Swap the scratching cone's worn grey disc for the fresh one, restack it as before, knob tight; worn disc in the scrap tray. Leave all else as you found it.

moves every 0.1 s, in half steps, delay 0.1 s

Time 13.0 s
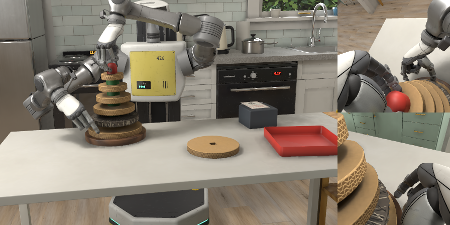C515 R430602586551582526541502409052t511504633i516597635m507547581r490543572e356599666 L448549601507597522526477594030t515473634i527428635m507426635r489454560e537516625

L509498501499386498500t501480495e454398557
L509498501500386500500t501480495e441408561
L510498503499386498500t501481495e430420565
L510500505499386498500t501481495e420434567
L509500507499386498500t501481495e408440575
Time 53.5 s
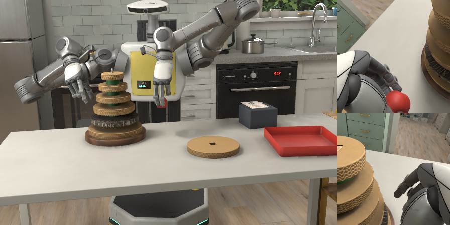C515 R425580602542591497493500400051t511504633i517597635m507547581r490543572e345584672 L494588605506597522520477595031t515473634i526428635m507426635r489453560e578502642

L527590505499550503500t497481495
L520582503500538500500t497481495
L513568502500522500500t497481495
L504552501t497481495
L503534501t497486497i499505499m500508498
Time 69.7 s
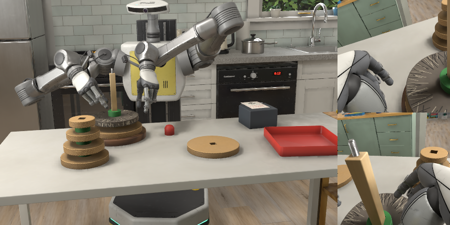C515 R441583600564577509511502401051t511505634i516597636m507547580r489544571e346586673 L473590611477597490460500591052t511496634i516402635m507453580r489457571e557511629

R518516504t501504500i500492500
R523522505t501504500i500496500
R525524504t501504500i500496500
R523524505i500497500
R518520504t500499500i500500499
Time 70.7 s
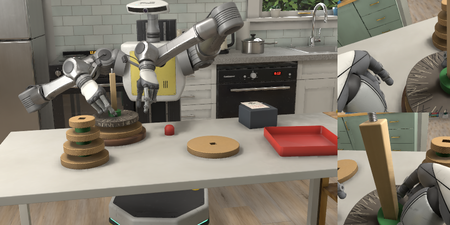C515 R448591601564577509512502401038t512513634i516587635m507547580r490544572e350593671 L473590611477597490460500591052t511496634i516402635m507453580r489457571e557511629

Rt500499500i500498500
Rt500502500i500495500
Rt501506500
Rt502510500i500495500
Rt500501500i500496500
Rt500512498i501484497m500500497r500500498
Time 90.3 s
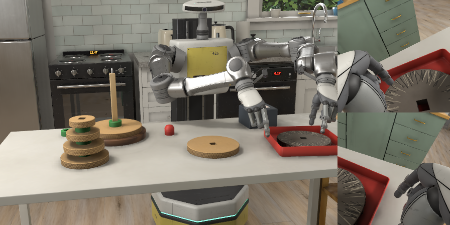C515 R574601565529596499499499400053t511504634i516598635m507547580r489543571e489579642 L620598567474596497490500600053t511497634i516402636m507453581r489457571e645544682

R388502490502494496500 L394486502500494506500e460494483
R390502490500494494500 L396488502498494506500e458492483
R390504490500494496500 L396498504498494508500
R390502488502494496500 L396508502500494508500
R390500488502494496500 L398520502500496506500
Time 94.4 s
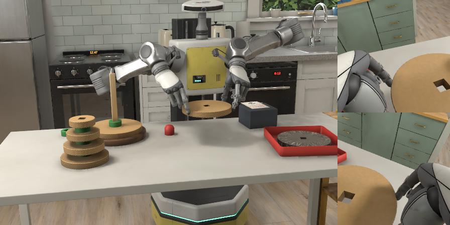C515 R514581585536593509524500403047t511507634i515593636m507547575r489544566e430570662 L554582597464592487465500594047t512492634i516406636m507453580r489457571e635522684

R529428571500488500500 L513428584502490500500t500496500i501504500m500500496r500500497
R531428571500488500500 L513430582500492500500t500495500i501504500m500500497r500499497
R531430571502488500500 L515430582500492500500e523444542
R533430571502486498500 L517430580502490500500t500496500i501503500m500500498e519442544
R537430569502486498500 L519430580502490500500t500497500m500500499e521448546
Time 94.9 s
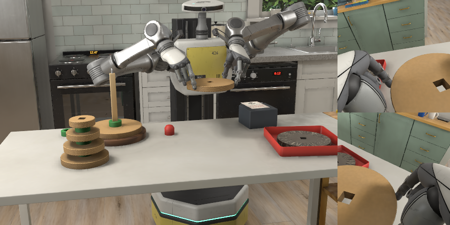C515 R520564602535593512533500406047t511507634i515593636m507547575r489544566e429560662 L559564618465592483456500590046t512492634i515407635m507453575r489456567e644506696

R545432565502488500500 L527432574502490500500i501502500m500500501e525454550
R555436559502488500500 L537436569502490500500t500497500r500500501e529458555
R561440553502488500500 L543438561500492500500t500498500i502501500m500500502r500500502e533464555
R561444547500490500500 L545444553500492500500e531470551
R549456537500492500500 L535456541502492500500m500500502
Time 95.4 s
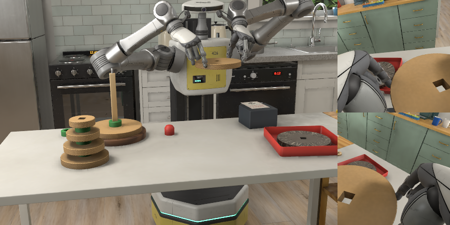C515 R532547616534593516542501409047t511507634i515593636m507547575r489544566e437551656 L568547636467592480449500586047t512493634i514407635m507453576r489456568e653496711

R536470529500494498500 L524470528r500501501
R522486518502496498500 L510484516500498500500
R512494510
Lr500500501
Li501501501m500500501
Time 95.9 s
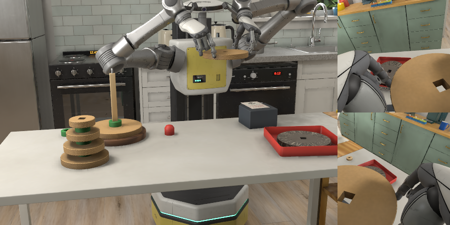C515 R537542620533593517544501410047t511507634i515593636m507547575r489544566e440549654 L573542641467592480446499584047t512493634i515407635m507453578r489457569e655494715

hold
B503494495
R506498506 Lt500496500i502503500 B507484486
Lt500495500i502504500m500500498r500500499 B512472477
Lt500494500i502504500m500500497r500499497 B517461468
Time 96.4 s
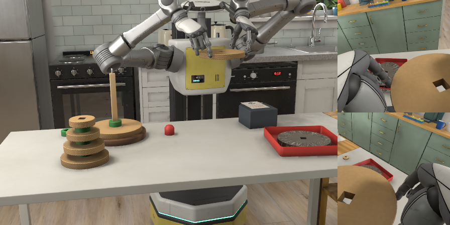C515 R528542617533593516541501409047t511507634i515593636m507547575r489544566e431549653 L564542636466592481449499586047t512493634i514407635m507453578r489456570e648494706

Lt500495500m500500497 B521452460
Lt500496500i502503500 B523446455
Lt500497500i502502500 B524442452
Lm500500501r500501501 B524441451
Li502501501 B523442451
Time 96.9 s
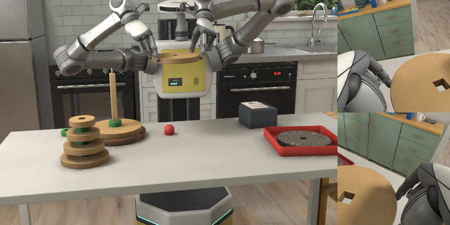C515 R475542602536593510525501403047t511507634i515593636m507547575r489544566e387549655 L514542615464593487464499593047t512493634i514407635m507453576r489456567e610494671

Lt500498501 B522446454
Lm500500501r500500501 B520452459
Lt500496500i502503500 B517460466
Lt500495500i502504500 B513470475
Lt500495500m500500498r500500498 B508482484
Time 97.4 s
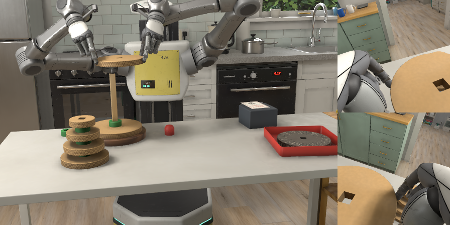C515 R430542597538592505512501401047t511507634i515593636m507547575r489544566e351549662 L471542604463593492477499597047t512492634i515407635m507453577r489456569e574494647

Lt500495500i502504500r500499498
Lm500500497r500499498
hold
hold
Lt500496500i502502501m500500501
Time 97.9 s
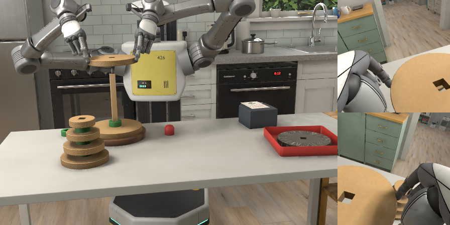C515 R428542598537593504510501401047t511507634i515593636m507547575r489544566e348549663 L469542604463592493479499598046t512492634i515407635m507453574r489455566e571494645

Lt500497500r500501501
Li502502500m500500502
Lt500496500i502504500
Lt500495500
Lt500495500m500500499r500499499
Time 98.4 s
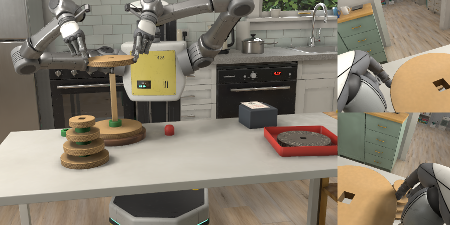C515 R428542598537593505510501401047t511507634i515593636m507547575r489544566e348549663 L468542604463593493479499598046t512492634i515407635m507453576r489456567e571494645

R510498503 L499498503t500496500
R522500503 L513500500t500497500i502502500
R535500503498498501500 L523500500m500500501r500501501
R533502503 L522504501t500498500r500501502
R519506506498500501500 L510508503497502503500i501501501m500500502
R496512508 L487514505
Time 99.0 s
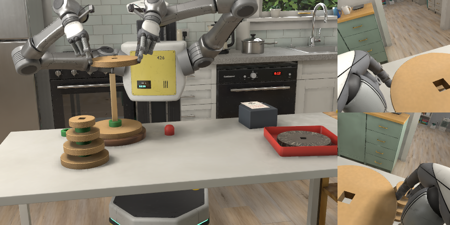C515 R432543597537593504511500401047t511507634i515593636m507547575r489544566e350549661 L473543604462592493479499598047t512493634i515407635m507453576r489456568e576495646

R484518508 L474518505498500501500m500500502r500500501
R485522505 L474520505t500496500i502503500m500500501
R496524506 L484522503t500495500i502504500m500500499r500500499
R506518504 L494520502t500495500m500500498
R510512505 L499514503t500495500i502504500m500500497r500499498
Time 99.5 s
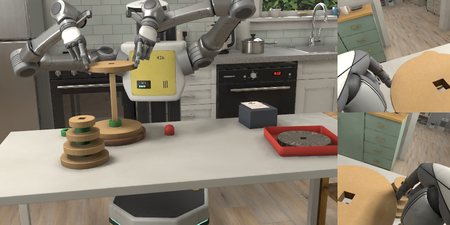C515 R428548598537593503510500400047t511507634i515593636m507547575r489544566e347553664 L469549604462592492479500598047t512493634i514407635m507453577r489456568e572497642

R508506506 L499506503i502503500
Lt500496500m500500499
R508498504 Lt500497500i502502500m500500501
Lr500501501
Lt500498500i502501500m500500502
Li502501501m500500502r500501502
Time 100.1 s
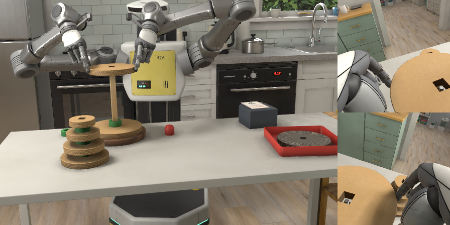C515 R428550598537593503510499401047t511507634i515593636m507547575r489544566e347553665 L469550604462592492479500598047t512493634i515406635m507453576r489456568e572498642

R508500504
R508502506 L497502503m500500501
R508504506 L497504503t500497500i502502500r500500501
R508508504 L497508503t500495500i502504500m500500499r500499500
R508510504 L497508503i502505500m500500498r500499498
R508508506 L498508501i502504500
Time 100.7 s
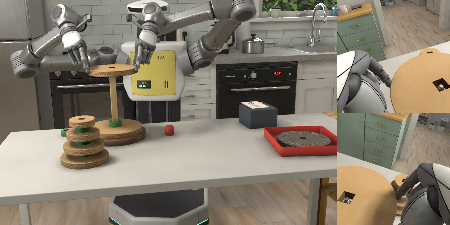C515 R428551598537593503510500401047t511507634i515593636m507547575r489544566e346554665 L469552605462592492479500598047t512492634i515407635m507453577r489456569e572499641

R508506506 L498506501t500496500i502503500
Lt500497501i502502501
L497498503i502501501m500500501r500500501
Lt500497500
Lt500496500i502503500
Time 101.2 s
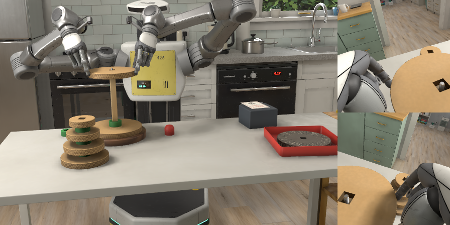C515 R428553598536593503510499400047t511507634i515593636m507547575r489544566e346555665 L469553605462592492479500598047t512493634i515407635m507453577r489456568e572499641

R508500504 L497500503t500495500i502504500m500500499
R508508504 L497508503t500494500m500500498r500500499
R508520506 L499518503t500494500i502504500r500500498e495508493
R508536506 L499534503t500495500e495514487
R508550504 L497548503e493526479
R508562504 L496562501t500496500i501503500e490536472
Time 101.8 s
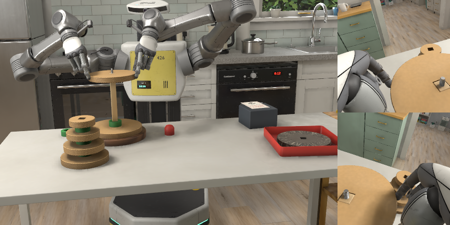C515 R428558598536593503510499400047t511507634i515593636m507547575r489544566e345559667 L469559605462592492479500598046t512492634i515407635m507453575r489456566e571502639

R508570504 L496570501t500497500i501502500m500500501r500500501e489542470
R508572504 L497572503e487544469
R508574504 L499572503t500497500i502501501m500500502r500501502e489546470
R508572506 L499572503t500498500e489550470
R508572506 L499572503m500500502r500500502e489552470
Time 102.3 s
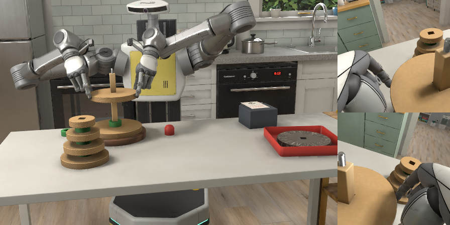C515 R428577598536593503510499401047t511507634i515593636m507547575r489544566e343571672 L469578605462592492479500598047t512493634i514406635m507453576r489456568e569513631

R508568504 L497566503t500496500i502503500e488550472
R508560504 L497560503t500495500i502504500m500500499r500500499e489548476
R508550504 L498548501t500495500i502505500m500500498r500500498e491540482
R508536504 L496534501t500495500m500500497r500500497
R508520504 L497520503t500496500i502503500
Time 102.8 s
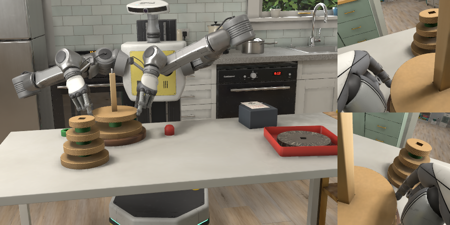C515 R428594598536593503510500401047t511507634i515593636m507547575r489544566e342580675 L469594605462592492479500598046t512492634i515407635m507453576r489456567e567524626

R508512506 L497510503t500497500i502502500m501500500r500499500
Lm500500501r500500501
R508500504 Lt500498500m500500502r500500502
Li502502501
Li502501501m500500502r500500502
Ri502495500m500500499 L498498501
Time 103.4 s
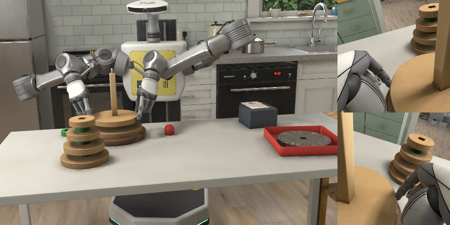C515 R428596598536593503510499401047t511507634i515593636m507547575r489544566e342581676 L469596605462592492479500598047t512493634i515406635m507453577r489456568e567525626

R503498501t500502500i502498500m500500501r500500501 L503498501t500499500i502500500m500500502
R496498501t500499500i502502500m500500504r500499504 L508498504t500502500i502498500m500500502r500501502
R490492501t499498500i501504500m500500506r500499505 L512494504t499503500i501496500m500500502
R480484503499500498500i501505500 L515486501
R465476508500502494500i500503500 L514470491500502500500r500500501
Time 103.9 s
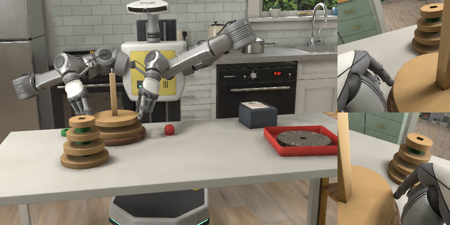C515 R425595598537593503510499401050t511505634i516597635m507547580r489543571e341580678 L471595605462592492479500598051t511495634i516403635m507453580r489457571e570525627

R447476517500504489500 L507460476500506500500
R425488529502506480500 L495456451500508500500e515476514
R409508536504506475500 L487458428500512500500e505482509
R406532540505508473500 L482468413500514500500e498496501
R413544537503508473500 L481482405499514503500e489508493
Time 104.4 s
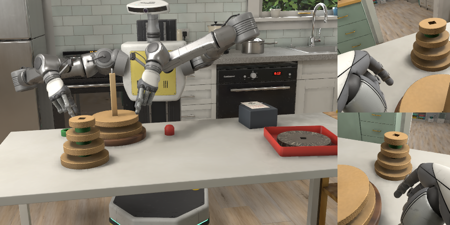C515 R405595606554584503505500400051t511505634i516598636m507547580r489543571e331575703 L469585590462592496488500599052t511495634i516402635m507453580r489457571e572520629

R432544528503506478500 L481494403499514503500
R452532519503504484500 L480498401498514501500
R476516511 L480502401498514501500
R493504505501502497500 L480504401499514503500e457520479
L481506403499514503500
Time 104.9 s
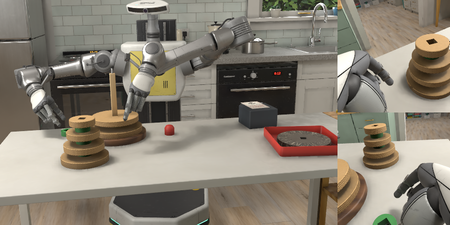C515 R394602610564577502501501400051t511505634i516598636m507547580r489543571e328576716 L463585563461592502502499600052t511495634i516402635m507453580r489457571e565524625

L481510405498514501500
L483524409498512501500
L483534415498512501500
L485534433498510501500e443542482
L490526455498506501500e456532488
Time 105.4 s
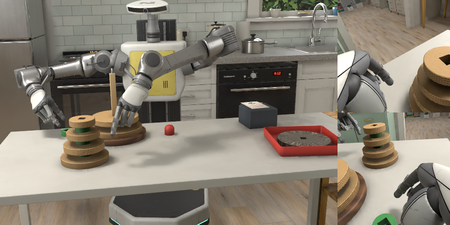C515 R394602610564577502501502400051t511505634i516598636m507547580r489543571e328576716 L458592540461592507514498599052t511495634i516402635m507453580r489457571e550533620

L496514478e475520494
L501504496498500501500
hold
hold
hold
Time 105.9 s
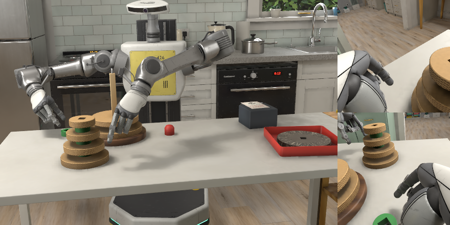C515 R394602610564577502501502400051t511505634i516598636m507547580r489543571e328576716 L457594537461592507515499599052t511495634i516402635m507453580r489457571e548535619

hold
hold
L501500502
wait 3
R505506502t500501500i500498500
R510516503t501505500i500495500
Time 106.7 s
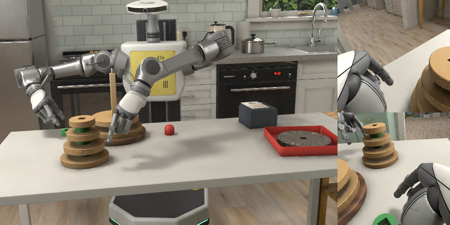C515 R395602610564577502501502400051t511505634i516597636m507547580r489543571e328576716 L457594537461592507515499599052t511495634i516402635m507453580r489457571e547535619

R514528504t501508500i500492500
R516534503t501504500i500495500
R517532500t501504500i500495500
R515526501t499500500i500499500
R514518504t500509500i500491500m500500498r500500499
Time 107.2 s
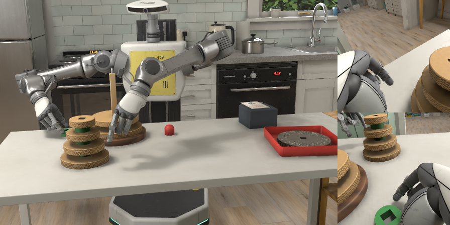C515 R398611610564577502501502400040t512512634i516589636m507547580r489543571e330582716 L457594537461592507515499599052t511495634i516402635m507453580r489457571e547535619

R511510502t500499500i500499500m499500500r500500501
R507504502i500499500
Rt500499500i500503500m500500501r500500501
Rt500501500
hold
Ri500498500
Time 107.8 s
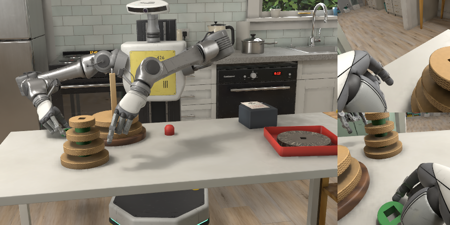C515 R399612610564577502501502400037t513514634i516587636m507547580r489543572e330584715 L457594537461592507515499599052t511495634i516402635m507453580r489457571e547535619

Rt501503500i500495500
Rt501507500
Rt502509500i500495500
Rt500501500i500496500
Rt500511498i501484497m500500498r500500498
Rt501525494i503471492m500500496r500500497
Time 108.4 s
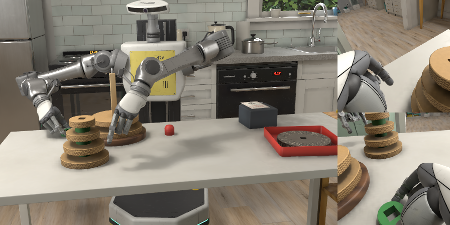C515 R399612610564577502501502400029t513519634i516581636m507547580r489543572e330584715 L457594537461592507515499599052t511495634i516402635m507453580r489457571e547535619

Rt503534490i504467489r500500497
Rt502529492i504473492m500500497r500500497
R501496502t502526494i504474493m500500497r500500497
Rt501521496i503478495m500500497r500500497
Rt501517497i502482496m500500497r500500497
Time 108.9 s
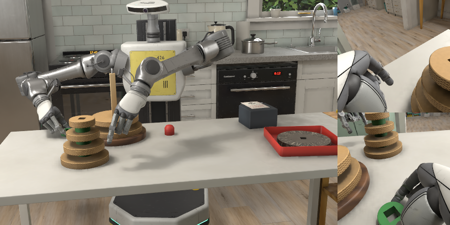C515 R399612610564577502501502400026t514521634i517578635m507547574r489543567e330584715 L457594537461592507515499599052t511495634i516402635m507453580r489457571e547535619

R503492501t500513498i501486498m500500497r500501497
R503480501500498500500t500509498i501490498m500500497r500501497
R504462501500496500500t500507499i501492499m500500497r500501497
R513436500500490500500t500506499i501494499m500501498r500501498
R522414496500482500500t500507499i501494499r500502499
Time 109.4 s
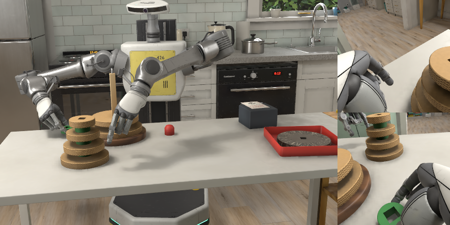C515 R400607610564576503503502400027t513519634i516578635m507547570r489545562e329579713 L457594537461592507515499599052t511495634i516402635m507453580r489457571e547535619

R530400494500474500500t501511499i501492499
R535394492500470500500t501512498i501490498m500501499r500501499
R539394490500468500500t501513498i501488498
R543396491500468500500t500511499i501488498
R554402490500468500500t500510499i501489498
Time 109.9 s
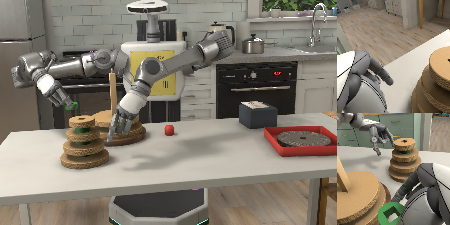C515 R408580608561577519528502404027t514520634i516579636m507549568r489546560e332571694 L457594537461592507515499599052t511495634i516402635m507453580r489457571e547535619

R564406488500468500500t500510499i501490498
R569410486500470500500t500509499i501491499
R571410485498470501500t500508499i501492499
R572410487498470501500t500508499
R572414487499468498500t500507499i500493499
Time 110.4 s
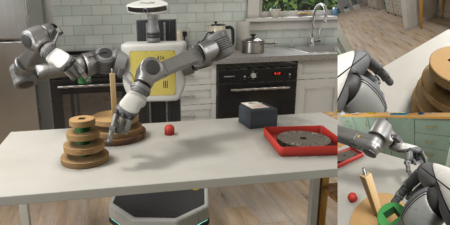C515 R425556605553577536555502416028t513519634i517578636m507549568r489546560e345563667 L457594537461592507515499599052t511495634i516402635m507453580r489457571e547535619

R576426486499470498500t500506499i500494499m500499501r500500501
R578448485500470500500t500506499m500499502r500499502
R574480489500474500500t500505499i501495499
R566510489500478500500t500506499m500500502r500499502
R542528494499488498500t500509499i501493499m500500501r500500501
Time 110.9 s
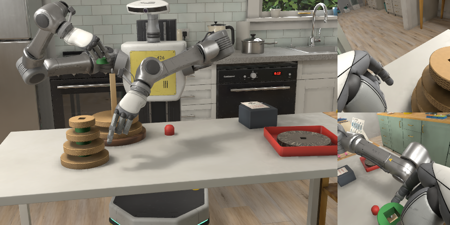C515 R444543602541577550575502434028t513519634i516578636m507548570r489545562e363558648 L457594537461592507515499599052t511495634i516402635m507453580r489457571e547535619

R520532497499496498500t501512498i501490498m500500499r500500499
R505526502t501514498i501488498r500501498
R501518504t501513498m500500498
R501510504498500501500t500512498r500501499
R503502501t500511499m500501499
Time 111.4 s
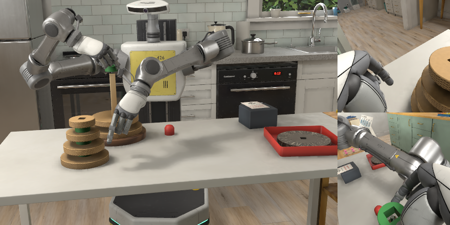C515 R448550601540576551578501437027t514520634i516579636m507548569r489546561e364562647 L457594537461592507515499599052t511495634i516402635m507453580r489457571e547535619

Rt500510499i501489498r500500499
Rt500509499i501490498
Rt500508499i501492499m500500499
R503500503t500508499i501493499
R503500503500498500500t500507499m500499500r500500501
R505502502t500507499m500500501
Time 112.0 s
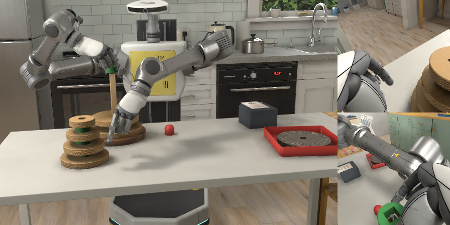C515 R448551601539577551578501438028t513519634i516579636m507549568r489546560e364562647 L457594537461592507515499599052t511495634i516402635m507453580r489457571e547535619

R505504502500498500500t500507499i500493499
R505508502500498500500t500507499m500500501
R503510501500498500500t500508499
R503510501t500507499i501493499
R503508501
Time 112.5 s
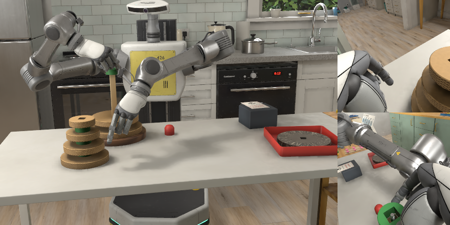C515 R449553601538577552579501439028t513519634i516579636m507548569r489546561e364564647 L457594537461592507515499599052t511495634i516402635m507453580r489457571e547535619

hold
hold
Rt500508499m500500501r500499501
Rt500509499
R501500504t500508499
R501510504502500499500
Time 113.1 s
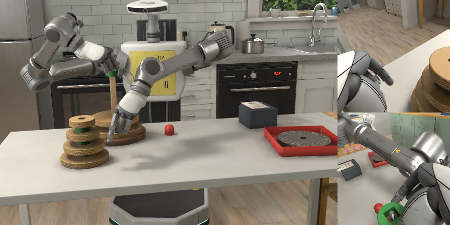C515 R449554601538577552579501439028t513519634i516579636m507548570r489545562e364564647 L457594537461592507515499599052t511495634i516402635m507453580r489457571e547535619

R503524501
R503542501
R503558501501500497500t500507499m500500499r500501499
R501566502t500508499
R501568504t500508499
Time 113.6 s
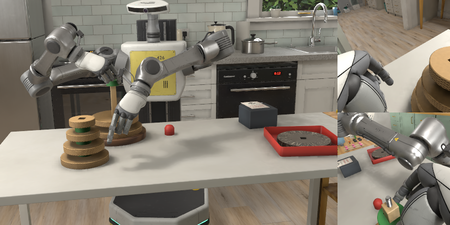C515 R449566601540575553579501439028t513519634i516578636m507548569r489546561e363573649 L457594537461592507515499599052t511495634i516402635m507453580r489457571e547535619

R503568503t500509499
R503568501t500509499
R503566501t500508499
R503564503t500507499
R503554501t500507499
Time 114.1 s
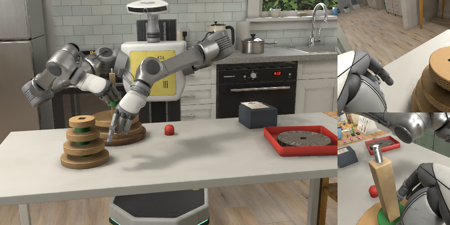C515 R449585601540575553579501439028t513519634i516578636m507548569r489546561e361583654 L457594537461592507515499599052t511495634i516402635m507453580r489457571e547535619

R503540501t500507499
R501524504t500508499
R501512504t500509499i501493499
R503506501t500509499
Rt500509499
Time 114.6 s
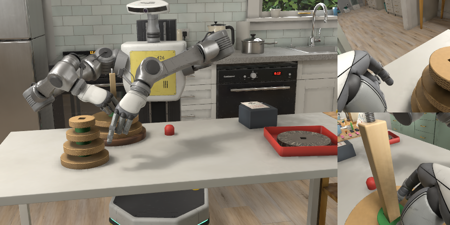C515 R449592601540575553579501439028t513519634i516578636m507548569r489546561e361587655 L457594537461592507515499599052t511495634i516402635m507453580r489457571e547535619

Rt500508499
Rt500508499
Rt500506499i500495499
Rt500502500i500498500
Rt500499500i500501500
hold
Ri500501500
Rt500499500i500501500
Rt499497500i500503500
Rt499493500i500508500m500499503r500499503
Rt498489500i500511500m500499506r500499505
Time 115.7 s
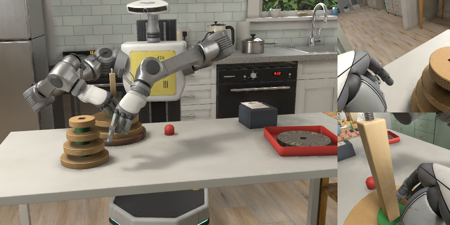C515 R449592601539575553579501439034t513515634i516583636m507548570r489546562e361587655 L457594537461592507515499599052t511495634i516402635m507453580r489457571e547535619

Rt498487499i500511500m500499508r500499506
Rt498489499i500506500m500500507r500499506
R501498502t499492499m500500505r500498505
hold
R500494500t500499500
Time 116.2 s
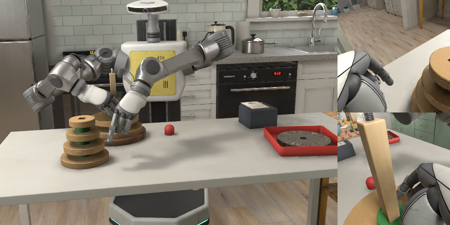C515 R449592601539575553579501439053t510501633i516593636m507547579r489543570e361587655 L457594537461592507515499599052t511495634i516402635m507453580r489457571e547535619

R499490498t500501500r500500501
R492480490t501505501
R482470479499502503500t501506501
R466468470499510504500t501506501
R451476462498522505500
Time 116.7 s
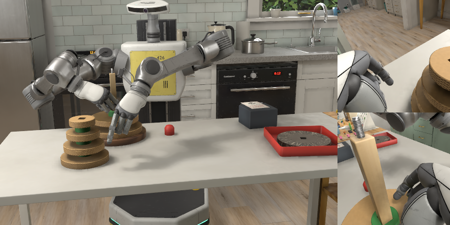C515 R444587596540576551577502437048t511506634i516593636m507547580r489543571e361583654 L457594537461592507515499599052t511495634i516402635m507453580r489457571e547535619

R434490458494536508500
R423504455494546513500
R418510455496550514500
R419512452495552515500
R427512443495552515500
